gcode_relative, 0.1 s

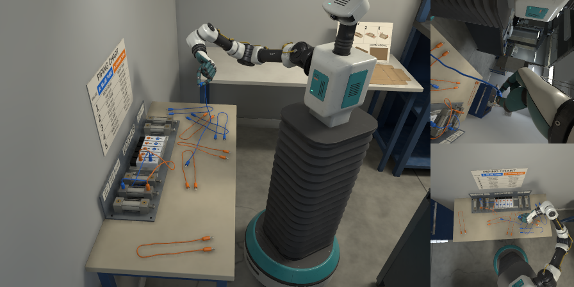R 452 -303 1200, 66 54 -52, -63 77 0, 1, tips 15 35 124, 16 58 125, 6 46 62, -10 43 56, -22 42 51. Base. Camera 985 858 1864, -36 -70 -61, -89 45 2

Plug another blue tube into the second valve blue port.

G91 G1 X0.0 Y-0.4 Z26.6 A0.2 B-0.4 C0.0 S0.4
